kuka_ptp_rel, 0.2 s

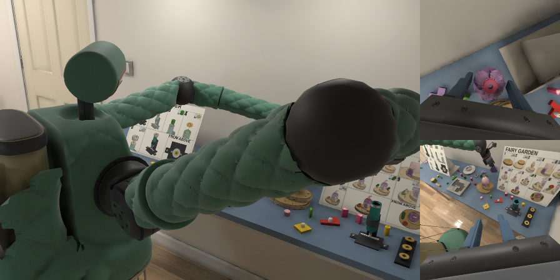R joints 9 125 -13 116 -17 45 115, 629 -476 389, 40 60 -69, 84 -55 0, 35. L joints 98 15 -109 70 91 -58 34, 1006 -54 110, 34 -15 -93, -39 -92 0, 74. Torso joints 579. Base. Camera -304 -910 795, 61 71 -36, 77 -64 2

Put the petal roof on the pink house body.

R: PTP_REL {A1 -0.01, A2 0.03, A3 0.06, A4 -0.07, A5 0.04, A6 0.09, A7 0.02}
L: PTP_REL {A1 3.51, A2 0.98, A3 -0.65, A4 4.44, A5 -0.10, A6 -2.40, A7 8.43}
L: GRIP(70.9)
SET_torso({t1 -1.1})
